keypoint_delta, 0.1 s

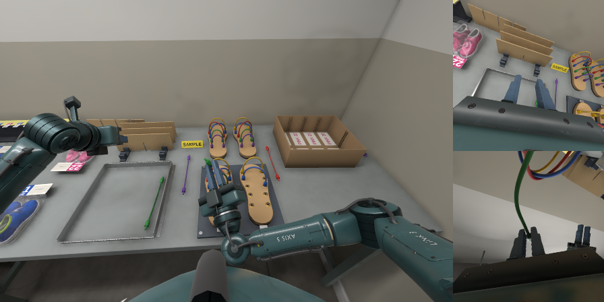R -40 356 341, -30 -32 90, -81 59 -6, 11. L -338 334 434, -3 66 75, 99 -7 10, 31. Base. Camera 539, 0 66 75, 100 0 0

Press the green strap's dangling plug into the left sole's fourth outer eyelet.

R487499494477522502505518506 L500500500 B500500500
